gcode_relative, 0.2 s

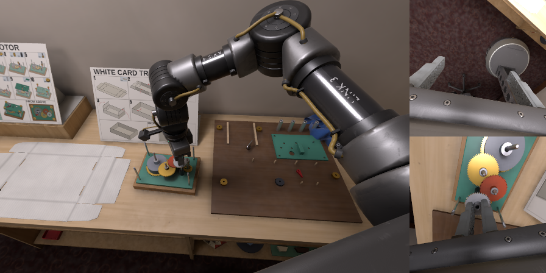R 504 -53 126, 0 0 -100, 99 11 0, 13. L 295 459 312, 0 0 -100, 0 -100 0, 110. Base. Head -17 48. Camera 125 -23 652, 64 -19 -75, -29 -96 0

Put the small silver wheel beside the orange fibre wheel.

T1 G91 G1 X0.0 Y0.2 Z-21.4 A0.0 B0.0 C0.0 S0.0
